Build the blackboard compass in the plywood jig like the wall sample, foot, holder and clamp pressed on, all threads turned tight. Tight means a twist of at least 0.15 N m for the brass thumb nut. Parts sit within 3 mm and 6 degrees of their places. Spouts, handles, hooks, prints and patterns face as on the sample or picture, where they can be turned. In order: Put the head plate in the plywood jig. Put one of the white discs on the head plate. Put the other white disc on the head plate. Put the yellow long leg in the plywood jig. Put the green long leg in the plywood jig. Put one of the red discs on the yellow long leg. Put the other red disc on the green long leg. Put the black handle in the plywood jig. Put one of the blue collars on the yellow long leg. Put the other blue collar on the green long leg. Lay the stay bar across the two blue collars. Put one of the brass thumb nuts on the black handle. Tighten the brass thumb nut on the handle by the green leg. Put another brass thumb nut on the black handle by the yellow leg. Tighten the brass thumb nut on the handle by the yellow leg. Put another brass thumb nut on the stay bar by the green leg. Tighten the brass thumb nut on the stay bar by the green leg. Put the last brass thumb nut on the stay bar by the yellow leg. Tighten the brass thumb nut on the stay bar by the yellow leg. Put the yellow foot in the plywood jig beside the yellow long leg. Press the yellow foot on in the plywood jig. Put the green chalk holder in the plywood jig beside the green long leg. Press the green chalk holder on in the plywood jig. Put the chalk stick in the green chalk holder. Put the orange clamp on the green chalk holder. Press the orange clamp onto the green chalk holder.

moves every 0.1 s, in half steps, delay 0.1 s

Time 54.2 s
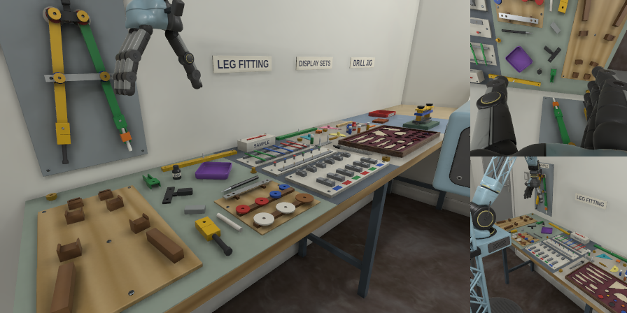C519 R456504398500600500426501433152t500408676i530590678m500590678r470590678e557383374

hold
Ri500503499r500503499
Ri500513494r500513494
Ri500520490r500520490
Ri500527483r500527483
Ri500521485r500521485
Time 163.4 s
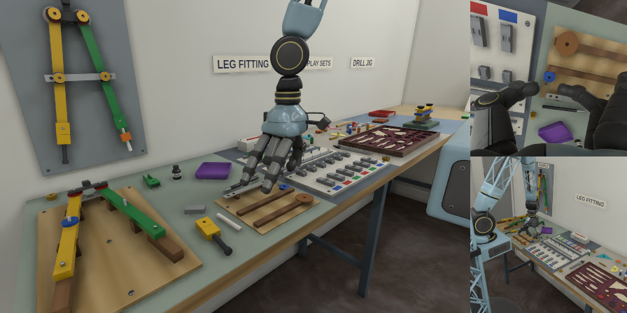C519 R529563394500600500432500427032t500471658i530624657m500526660r470624657e572387379

R500540497
R500536497
R500528500500500500500
R500518500
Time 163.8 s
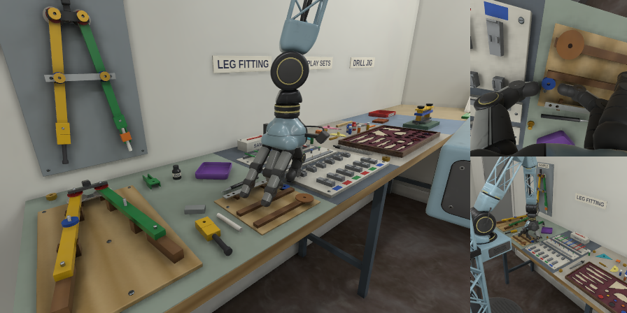C519 R528570394500600500432500427032t500471658i530624657m500526660r470624657e565391382

R501510501
hold
hold
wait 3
R499498499
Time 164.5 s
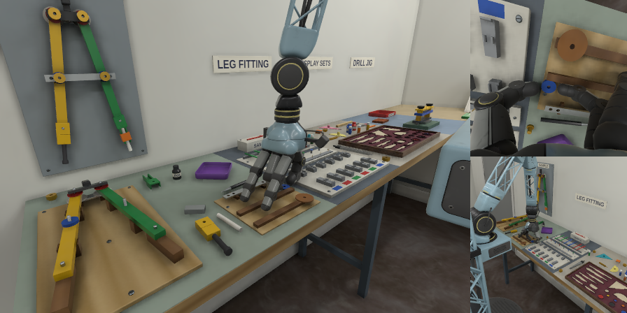C519 R529572394500600500432500427032t500471658i530624657m500526660r470624657e562393383

hold
R499500499
hold
hold
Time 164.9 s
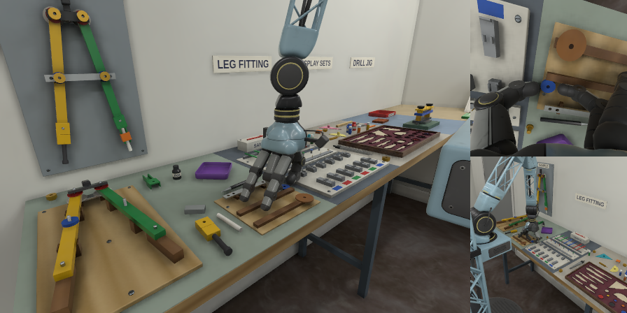C519 R528572394500600500432500427032t500471658i530624657m500526660r470624657e562393383

Rt500502500m500498500
Rt500505500m500495500
Rt500505500m500495500
Rt500504500m500495500
Rt500503500m500495500
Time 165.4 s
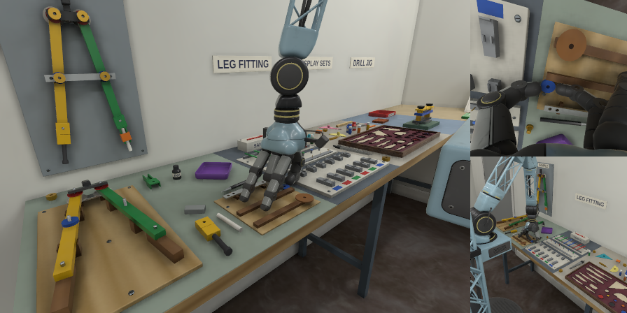C519 R528572394500600500432500427023t500476658i530624657m500522660r470624657e562393383

Rt500503500m500495500
Rt500499499m500498499r500500501
Rt500501498i500496503m500495497r500496504
R500500500i500493506r500493506
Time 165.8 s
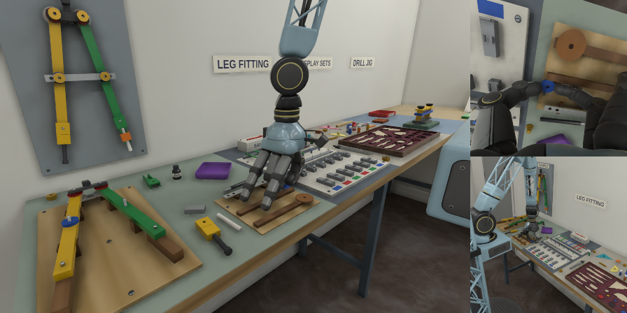C519 R528572394500600500432500427020t500476658i530623658m500519660r470624658e562393383

R500492500t500504498i500492506m500495498r500493506
R500482500i500492506r500492506
R500466500t500505498i500492506m500495498r500492506
R497450497i500492505m500493497r500492506
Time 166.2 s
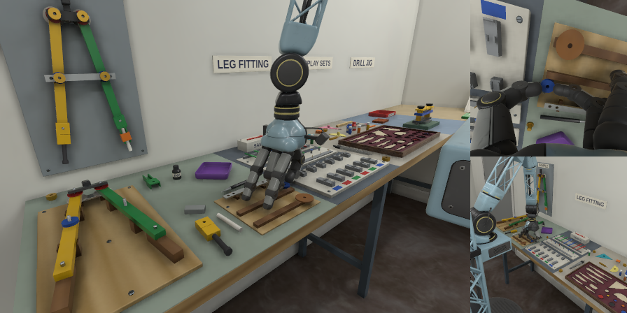C519 R528569394500600500432500427018t500477658i530613666m500518660r470614666e565391382

R484434496500496500500t500505498i500492505m500492497r500492505
R467424491500490500500i500492505r500492505
R442428482497484500500i500492505r500493504
R423440476497480500500i500492505r500493504
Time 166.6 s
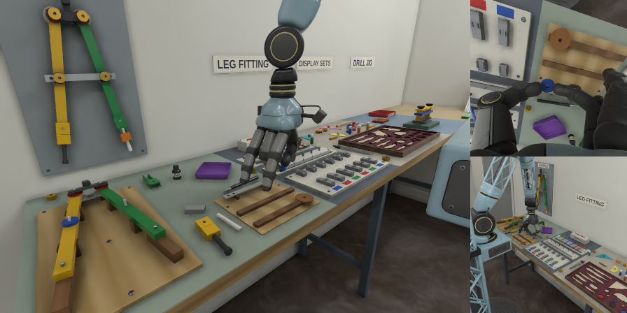C519 R522554392500600500437500423018t500477658i530603672m500518660r470605672e575384376

R408458472499476499500
R401470467500474500500i500496502r500496502
R398482465500472500500
R398490467499472501500r500497501
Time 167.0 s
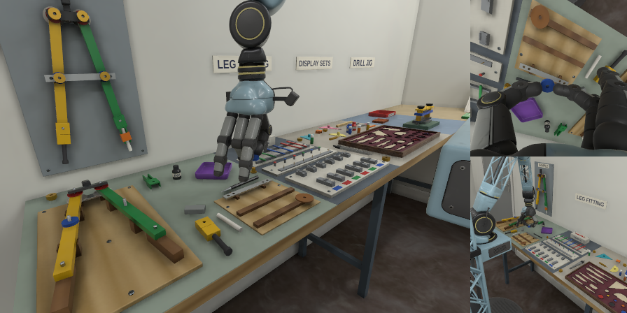C519 R505547386501600500449500414018t500477658i530597676m500518660r470599675e572384375

R398498467499472501500
R398500467500472503500i500499500r500497501
R396500466501472501500
R396500466501472501500i500498500r500498501
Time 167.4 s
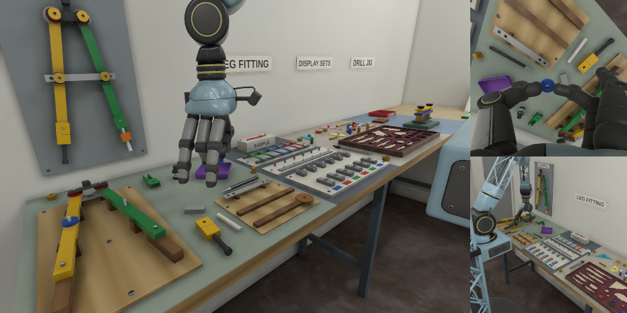C519 R481547379501600500470500405018t500477658i530596676m500518660r470596676e558392378

R396500466499472501500
R398500467499474501500
R399500469500474503500
R399500466501472501500
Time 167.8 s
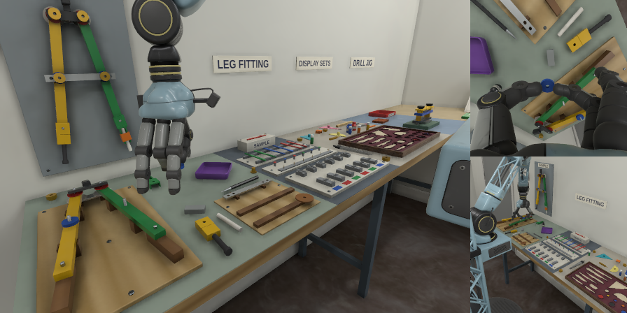C519 R462547373501600500487500401018t500477658i530594676m500518660r470595676e549398380

R403500467501474501500
R411502471501476501500
R428508477500480503500
R445514482499486501500
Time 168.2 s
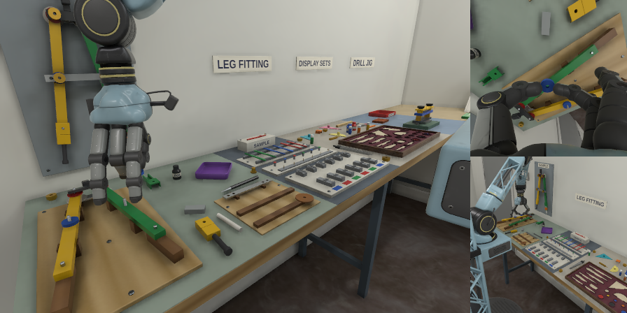C519 R443547367501600500505500400018t500477658i530594676m500518660r470594677e536408380

R469516489499492501500
R487516496
R497510500501498501500
R500504500
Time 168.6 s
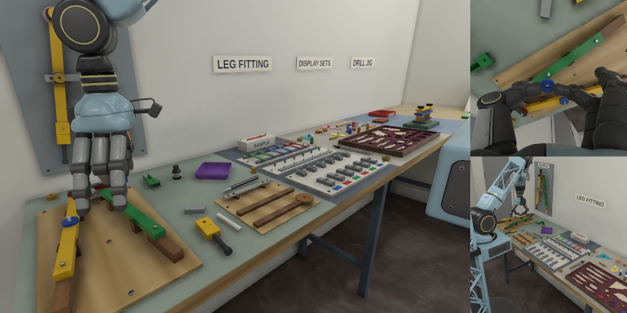C519 R437550365501600500511500401018t500477658i530594676m500518660r470594677e530414380

hold
hold
hold
hold
R501506499499500501500
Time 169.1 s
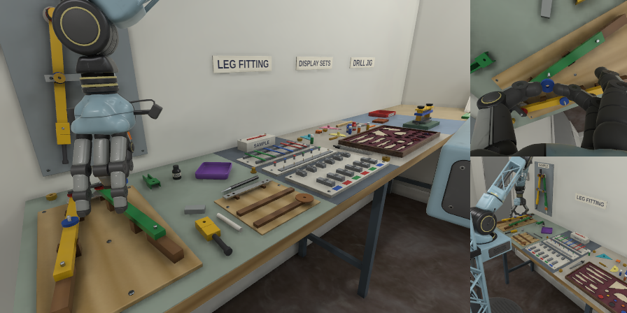C519 R437551365500600500511500401018t500477658i530594676m500518660r470594677e529414380

R501512499
R503524497
R501532496499500499500
R501532496
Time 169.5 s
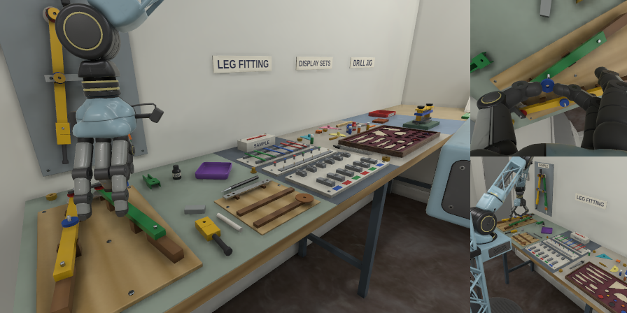C519 R437553364500600500511500401018t500477658i530594676m500518660r470594677e529415381

R500524500
R503518500
R501514501
R500516500
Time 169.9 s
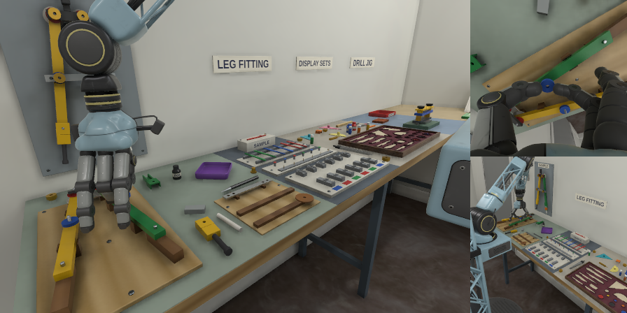C519 R437559364501600499511499401018t500477658i530594676m500518660r470594677e526418381

R500518500
R500518500
R500514500
R500508500
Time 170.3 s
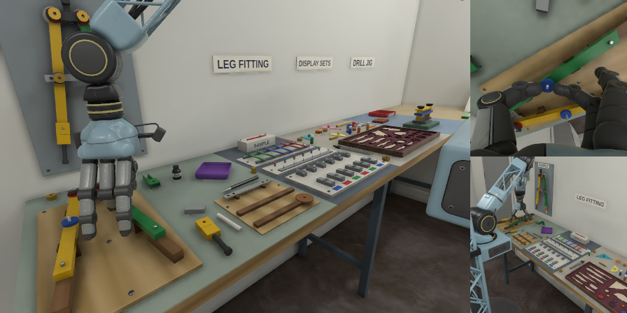C519 R437562364501600499511499401018t500477658i530594676m500518660r470594677e525420382

hold
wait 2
Rt500503499m500496498
R500498500t500499500m500499500
R500496500m500501500
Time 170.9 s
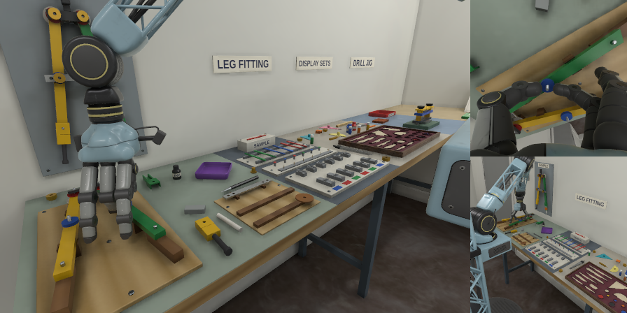C519 R437563364501600499511499401018t500476658i530594676m500518660r470594677e525421382

R500494500t500499500
R501490501t500498500i500506498m500504500r500506497
R503480500t500496500i500515492m500506500r500517491
R507464501t500497500i500517491r500522486
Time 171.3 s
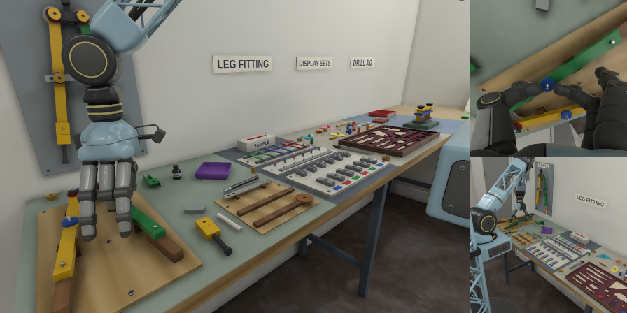C519 R437562364501600499511499401021t500475658i530596675m500519660r470596676e525420381

R514452505500496500500t500499500i500516490r500517489
R541458518500490500500i500514490r500513490
R571474530500484500500i500512491r500509493e563462527
R595488540500480500500
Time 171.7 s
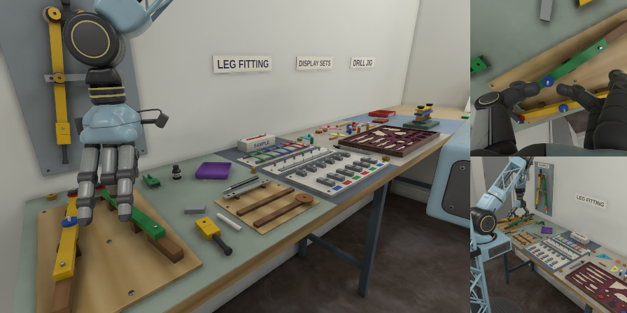C519 R441554365500600499514499401028t500473658i530616664m500524660r470618662e531414382

R601496543500476500500
R604500542500476500500i500501499
R604500542500476500500r500501499
R604498545500478500500
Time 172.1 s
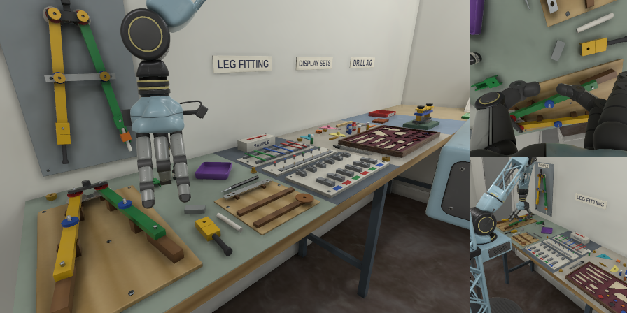C519 R461553373500600500530500404028t500473658i530624658m500524660r470624658e546406388

R602500544500476500500
R604500542500476497500
R604500542500478497500
R598502540500478500500
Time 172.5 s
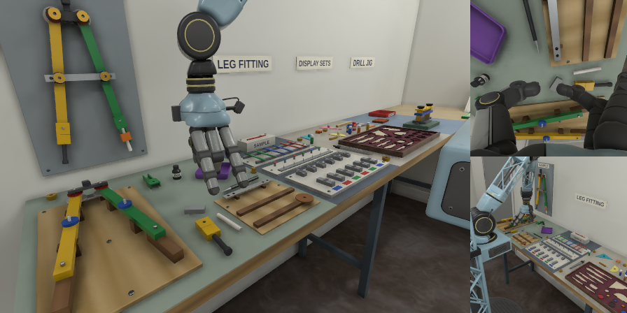C519 R483553382500600500545500411028t500473658i530624657m500524660r470624657e561399392

R591508538500480500500
R573518532501484499500
R551526522501488499500
R528528511
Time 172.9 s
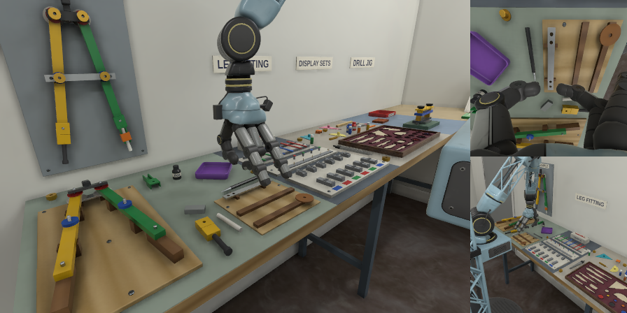C519 R502555390499600500559500419028t500473658i530624657m500524660r470624657e575396395

R511522506499498499500
R501512501
hold
hold
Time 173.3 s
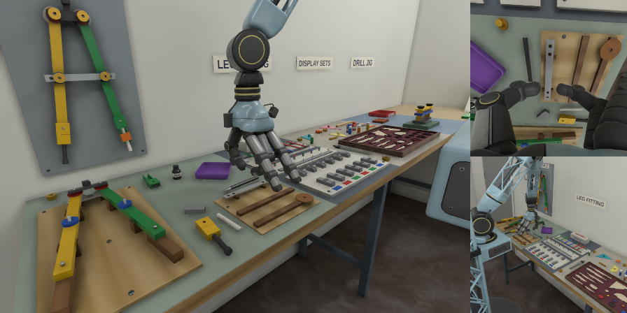C519 R505559392500600499560500420028t500473658i530624657m500524660r470624657e574397397

hold
hold
R500506500t500504500m500496500
R500514500501500499500t500502499i500499500m500497499r500499501
R500528500t500503499i500496504m500495498r500495505
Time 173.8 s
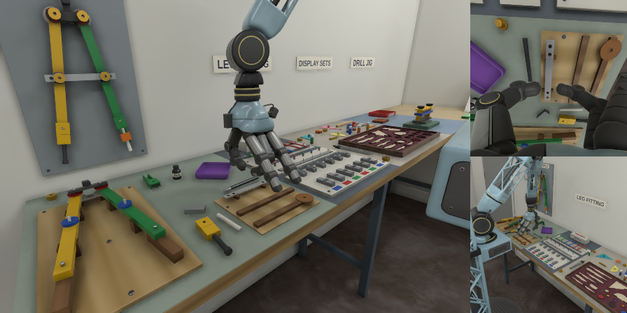C519 R505560391500600500560500420024t500475658i530624657m500522660r470624657e573398397

R501536499t500502500i500501499m500499500r500501500
R501538499t500501500i500501499m500498500r500500499
R500536500i500502498m500501501r500502498
R500528500t500501500r500503498
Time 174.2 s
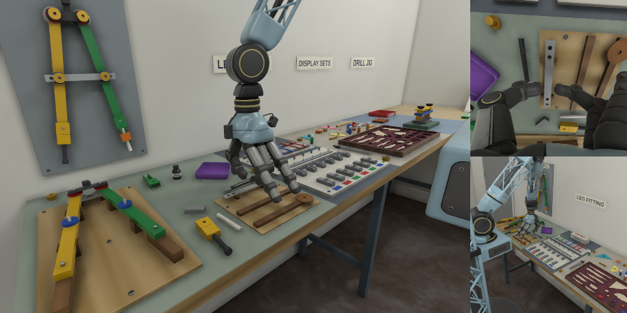C519 R505567391501600500560500420020t500477658i530623658m500520660r470622660e567402399

R501520501
Rr500502498
Rr500501499
hold
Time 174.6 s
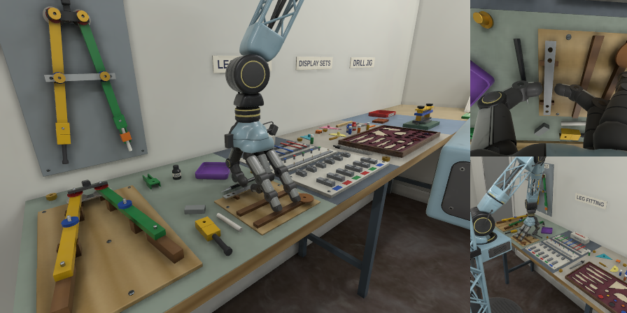C519 R505571392501600500560500420020t500477658i530624657m500521660r470625657e565403400

hold
Rt500503500m500497500
Rt500505500m500495500
Rm500495500
Rt500504500m500495500
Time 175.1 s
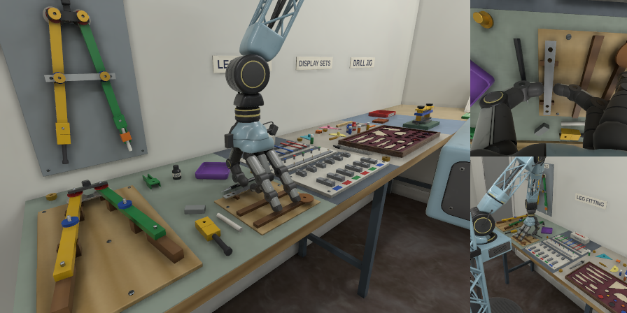C519 R505571391501600500560500420013t500481658i530624657m500517660r470625657e565403400

Rt500503500m500495500
Rt500503500m500495500
Rt500500499m500498499
Rt500501498i500497503m500496497r500496503
Rt500503497i500493506m500493496r500493506
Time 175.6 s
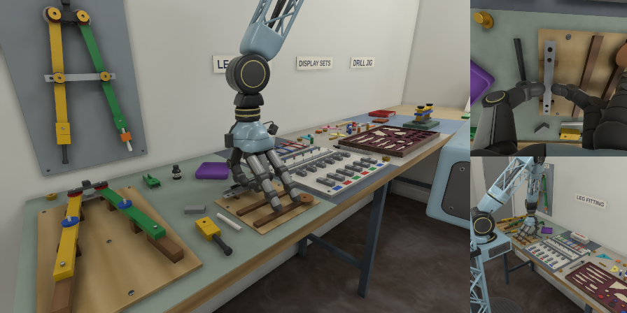C519 R505571391501600500560500420009t500482658i530624658m500514660r470623658e566403400

Rt500504497i500493506r500492506
R500496500t500505497i500492506m500492496r500492506
R500488500i500492506r500492506
R499472499i500492506r500492505
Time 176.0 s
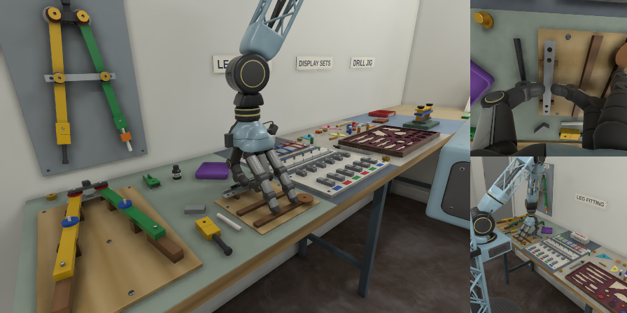C519 R505570391501600500560500420009t500482658i530616664m500513660r470616664e566403400

R497452497i500492505r500492505
R483436492i500492505r500492505
R463428481i500492505r500492505
R437434470i500492505r500492504
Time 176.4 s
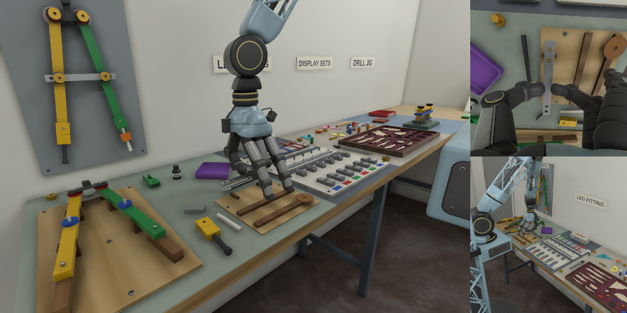C519 R503560390500600500560500420009t500482658i530606671m500513660r470606670e571399397

R416450457i500493503r500492504
R405470452i500496502r500493504
R397484448i500497501
R397492448i500496502
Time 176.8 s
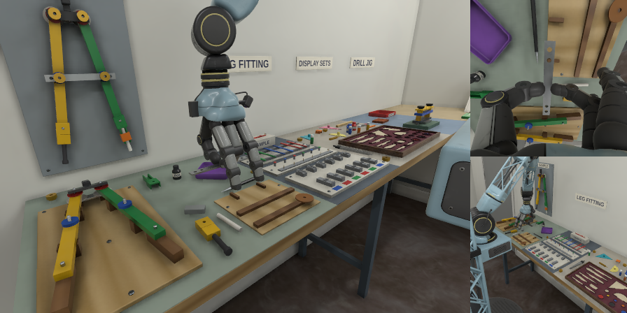C519 R486550382501600500560500420009t500482658i530599675m500513660r470597675e566397392

R397498448
R397500448
R399500446
R399500446e428542485
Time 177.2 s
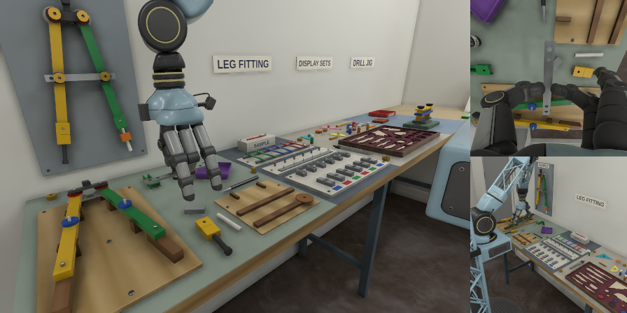C519 R464550371501600500560499420009t500482658i530595676m500513660r470595676e551404390

R399500446e428544485
R399500449500500503500
R402500449
R415504456
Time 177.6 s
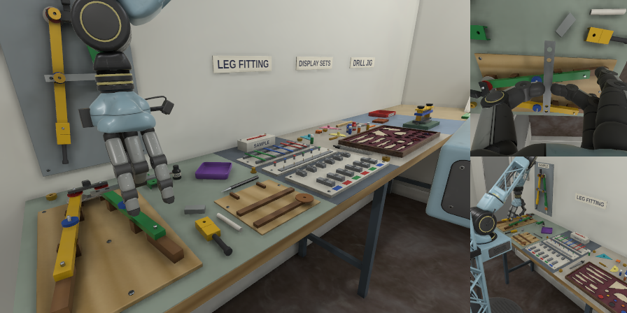C519 R443550360501600500560500420009t500482658i530595677m500513660r470595676e536413387

R432510464
R453514477
R476516488
R490514496
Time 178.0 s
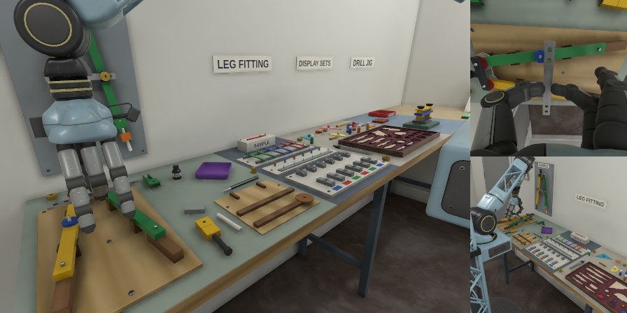C519 R430553353501600500560500420009t500482658i530595677m500513660r470595676e523422382

hold
hold
R503500500
hold
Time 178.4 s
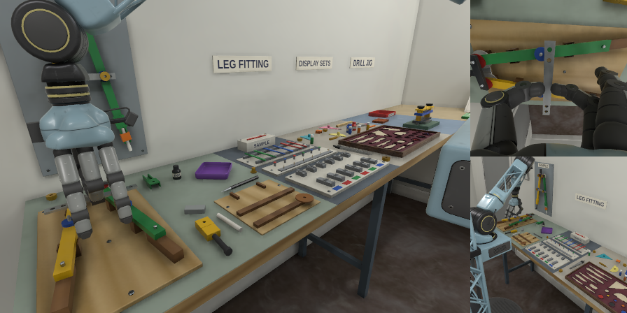C519 R430554353500600500560500420009t500482658i530595677m500513660r470595676e523423381

hold
hold
R497502506
R493508513
R490516519
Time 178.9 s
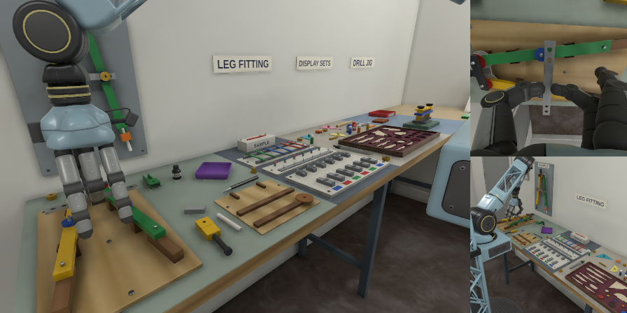C519 R429554354500600500560500420009t500482658i530595677m500513660r470595676e523423382

R490522519
R494524511
R499522504
R500518500
